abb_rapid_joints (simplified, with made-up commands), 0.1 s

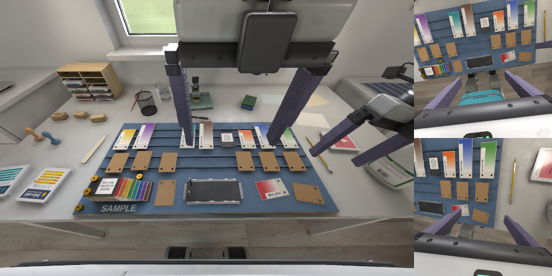R joints 63 82 -46 113 -74 101 -142, 361 -357 140, -2 23 -97, -8 -97 -23, 128. L joints 123 6 -80 95 -56 99 -85, 303 -41 286, 0 0 -100, 0 -100 0, 128. Torso joints 241. Base. Head 0 49. Camera 148 0 457, 66 0 -75, 0 -100 0
T_ROB_R: MoveAbsJ [62.9,81.6,-45.9,113.1,-74.3,101.1,-141.6], v10, fine, tool0;
T_ROB_R: g_MoveTo 128.0;
T_ROB_L: MoveAbsJ [122.6,6.1,-79.8,94.8,-56.1,99.2,-85.4], v10, fine, tool0;
T_ROB_L: g_MoveTo 128.0;
Set_torso [240.8];
Set_base [0.0,0.0,0.0];
Set_head [0.1,48.7];

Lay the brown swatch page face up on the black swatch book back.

T_ROB_R: MoveAbsJ [73.6,75.6,-58.6,113.2,-76.1,99.2,-137.5], v600, fine, tool0;
